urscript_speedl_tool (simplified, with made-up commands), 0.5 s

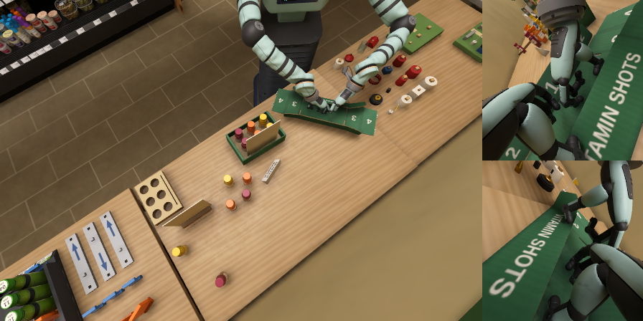R 316 955 574, 0 100 -1, 90 -1 -43, 28, tips 12 12 91, 13 69 91, 5 37 63. L 388 923 567, -2 100 -3, 67 3 74, 30, tips 15 -10 91, 13 -68 91, 5 -36 62. Base. Camera 956, -6 95 32, 100 6 0

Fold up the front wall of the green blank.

right: speedl(in_tool([-0.004, 0.001, -0.002, 0.00, 0.00, 0.00]), a=5)
right: rq_move(142)
right: set_thumb([0.003, -0.003, -0.001])
right: set_index([0.000, 0.000, 0.000])
right: set_middle([0.000, 0.000, 0.000])
left: speedl(in_tool([0.007, 0.034, -0.052, 0.00, 0.00, -0.04]), a=5)
left: rq_move(177)
left: set_thumb([0.000, -0.001, -0.002])
left: set_index([0.000, 0.000, 0.000])
left: set_middle([0.000, 0.000, 0.000])
set_base([0.000, 0.000, 0.000])
